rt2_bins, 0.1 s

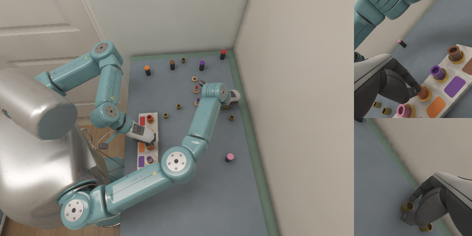R 763 -158 32, 0 0 -100, 98 -18 0, 17, tips 15 24 125, 16 69 125, 6 43 74. L 377 -131 75, 2 -2 -100, -76 65 -3, 0, tips 9 -44 121, 19 -42 120, 7 -45 63. Base. Camera 357 -404 799, 22 38 -90, 83 -55 -3

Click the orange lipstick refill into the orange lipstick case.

0 128 128 128 128 128 128 211 128 128 128 128 128 128 128 128 128 126 127 131 128 128 128 254 128 130 129 128 126 129 128 128 128 128 128 128
